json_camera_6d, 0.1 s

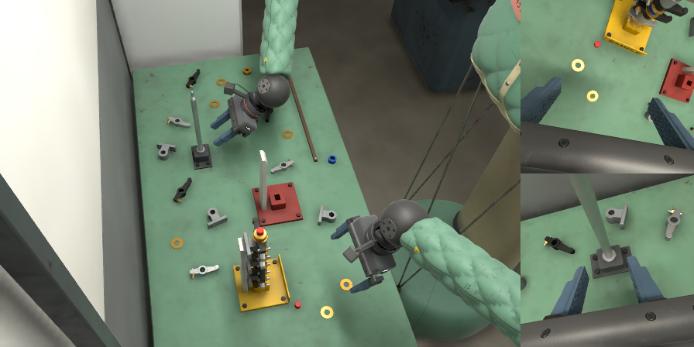R -119 -110 1452, -73 49 47, -18 -81 56, 50. L 185 188 1126, -38 47 80, -28 -88 38, 110. Base. Camera 1981, 0 -58 -82
{"right": {"position": [-0.119, -0.110, 1.452], "rotation": [-0.656, -0.329, -0.679, -0.181, -0.805, 0.565], "gripper": 0.050}, "left": {"position": [0.185, 0.188, 1.126], "rotation": [-0.882, 0.084, -0.465, -0.284, -0.880, 0.380], "gripper": 0.110}, "base": [0.000, 0.000, 0.000]}

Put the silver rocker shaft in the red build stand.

{"right": {"position": [-0.119, -0.110, 1.452], "rotation": [-0.656, -0.329, -0.679, -0.181, -0.805, 0.565], "gripper": 0.050}, "left": {"position": [0.185, 0.180, 1.137], "rotation": [-0.908, -0.051, -0.415, -0.153, -0.882, 0.445], "gripper": 0.110}, "base": [0.000, 0.000, 0.000]}
